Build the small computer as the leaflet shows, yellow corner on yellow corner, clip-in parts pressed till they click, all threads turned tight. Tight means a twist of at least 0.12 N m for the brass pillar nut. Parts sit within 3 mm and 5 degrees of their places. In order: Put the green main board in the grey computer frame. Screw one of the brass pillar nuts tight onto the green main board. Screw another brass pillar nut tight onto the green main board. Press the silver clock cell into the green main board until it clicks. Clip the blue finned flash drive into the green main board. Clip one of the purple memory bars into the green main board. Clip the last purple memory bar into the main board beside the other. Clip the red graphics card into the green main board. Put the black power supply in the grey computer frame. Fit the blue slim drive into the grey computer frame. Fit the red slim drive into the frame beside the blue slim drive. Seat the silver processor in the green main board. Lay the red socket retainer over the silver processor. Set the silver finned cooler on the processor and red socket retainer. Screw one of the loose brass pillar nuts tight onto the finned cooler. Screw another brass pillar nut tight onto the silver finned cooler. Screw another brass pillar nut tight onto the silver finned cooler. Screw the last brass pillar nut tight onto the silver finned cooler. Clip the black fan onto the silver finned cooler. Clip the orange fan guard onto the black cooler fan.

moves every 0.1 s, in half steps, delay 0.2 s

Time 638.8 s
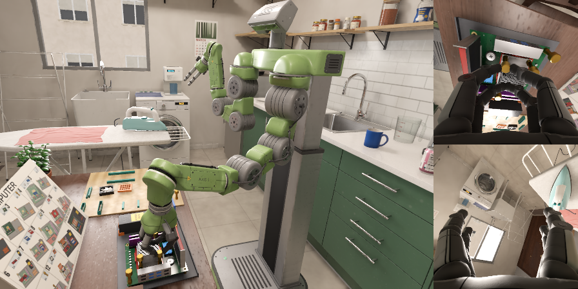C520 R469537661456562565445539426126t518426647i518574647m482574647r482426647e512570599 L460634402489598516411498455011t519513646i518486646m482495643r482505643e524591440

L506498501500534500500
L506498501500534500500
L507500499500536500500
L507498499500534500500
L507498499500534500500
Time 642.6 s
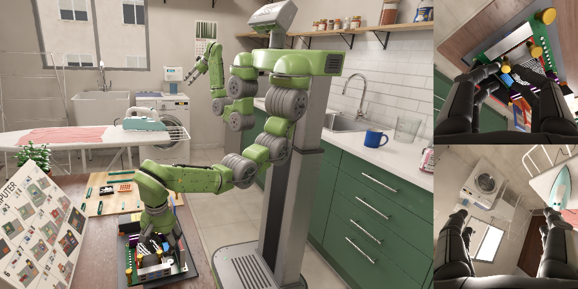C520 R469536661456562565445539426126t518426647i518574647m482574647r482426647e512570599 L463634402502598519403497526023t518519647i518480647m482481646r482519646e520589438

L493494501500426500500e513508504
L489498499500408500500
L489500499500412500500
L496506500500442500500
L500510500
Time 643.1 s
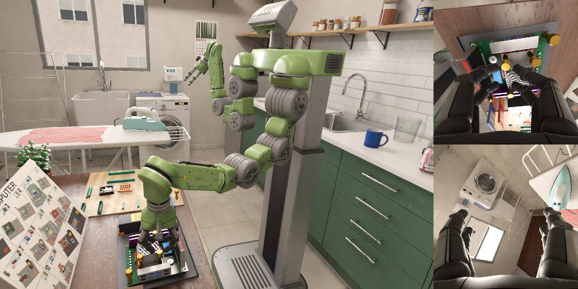C520 R469536661456562565445539426126t518426647i518574647m482574647r482426647e512570599 L461633402492598517406498467023t518519647i518480647m482481646r482519646e523590440

L503508499
hold
L502500501
hold
Lt500497500i500503500m500502500r500498500
Lt500495500i500505500m500505500r500495500
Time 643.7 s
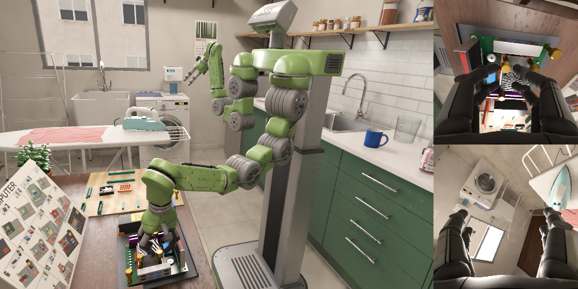C520 R469536661456562565445539426126t518426647i518574647m482574647r482426647e512570599 L461634402490598516409498458023t518519647i518480647m482481646r482519646e524591440

Li500505500
Lt500495500i500505500m500505500r500495500
Lt501500500i500505500m500505500r500495500
Lt500501500i500500499m500505500r500495500
Lt500494498i500508497m500506498r500494498
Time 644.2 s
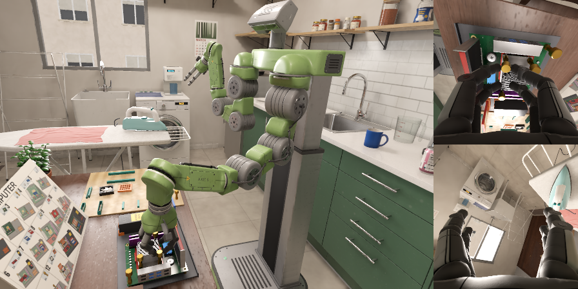C520 R469536661456562565445539426126t518426647i518574647m482574647r482426647e512570599 L460634402490598516409498458015t518515647i518485647m482487647r482513646e524591440

Lt500483493i500521490m500518491r500482491
Lt500475488i500532483m500528483r500473483
Lt500474486i500534480m500526483r500474483
Li500535480m500525484r500475484
Lt500475487
hold
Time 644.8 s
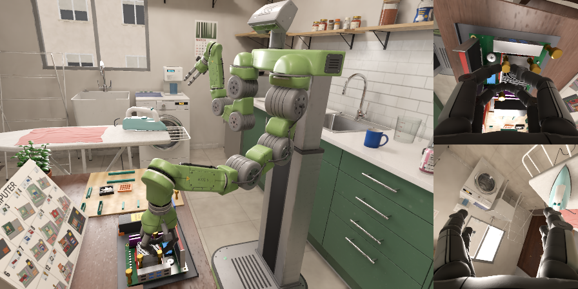C520 R469536661456562565445539426126t518426647i518574647m482574647r482426647e512570599 L460634402490598516409498458011t518513646i518487646m482495643r482505643e524591440

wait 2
L503500499500502500500
hold
L503500499500506500500
L504500500500518500500
L506500501500530500500
L506500501500536500500
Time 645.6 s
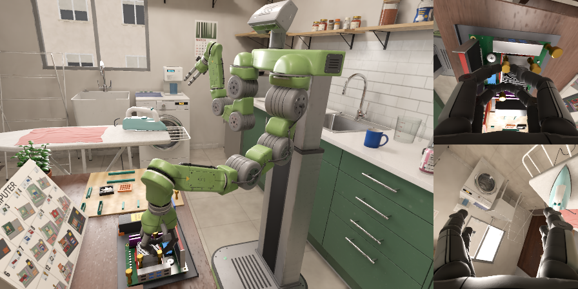C520 R469537661456562565445539426126t518426647i518574647m482574647r482426647e512570599 L461634402491598517407498464011t518513646i518486646m482495643r482505643e523591440

L506500501500538500500
L507500499502538501500
L507500499502538501500
L507500499500538500500
L507500499500538500500
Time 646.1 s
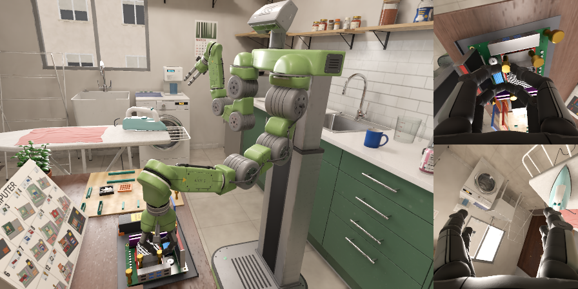C520 R469537661456562565445539426126t518426647i518574647m482574647r482426647e512570599 L462634402497598519400498496011t519513646i518486646m482495643r482505643e522590439

L507500499500538500500
L505500498500536500500
L505500498500524500500
hold
hold
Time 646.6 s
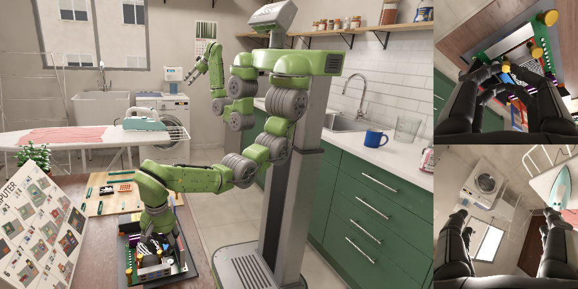C520 R469537661456562565445539426126t518426647i518574647m482574647r482426647e512570599 L463634402503598519403498525011t519513646i518486646m482495643r482505643e520589438

Li501535480
Li501535480
Li502535480
Li502535480
Li502535480
Lt499481491i502527486m500519489r500481489
Lt500493498i501510497m500507497r500493497
Lt500501500i500499500m500499500r500501500
Lt500501500i500499500m500499500r500501500
Lt500502500i500499500m500499500r500501500
Li500498500m500498500r500502500
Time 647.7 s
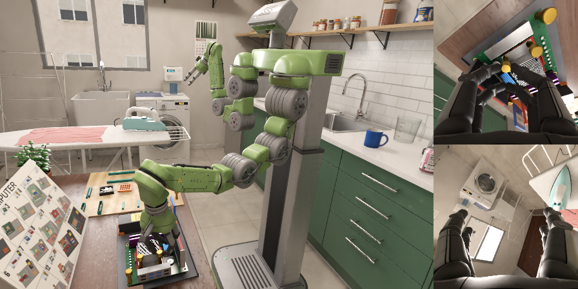C520 R469537661456562565445539426126t518426647i518574647m482574647r482426647e512570599 L463634402503598519403498526015t520515647i518484647m482493644r482507644e520589438

Lt500503500i500496500m500497500r500503500
Lt500503499
Li500498499m500497500r500503500
Lt499501500m500494502r500506502
Lm500493502r500507502
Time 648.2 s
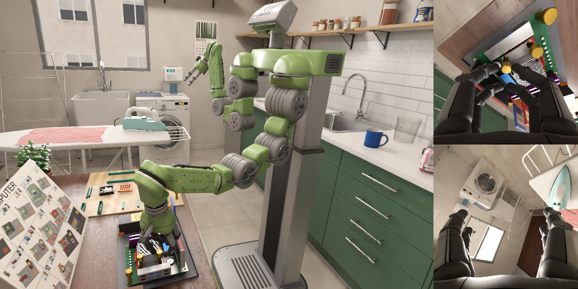C520 R469536661456562565445539426126t518426647i518574647m482574647r482426647e512570599 L463635402503598519403498526022t520519646i518481647m482490644r482510644e520589438

Lm500493502r500507502
Li500500501
Lm500497501r500503501
hold
hold
L502482501t500501500i500499500m500498500r500502500
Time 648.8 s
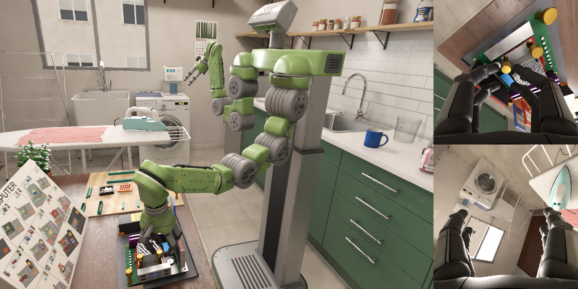C520 R469536661456562565445539426126t518426647i518574647m482574647r482426647e512570599 L463635402503598519403498526023t519519647i518481647m482482646r482518646e520589438

L501464503500498500500
L498446513499484502500
L495442529500466500500
L487448549502442501500
L485462564502426501500
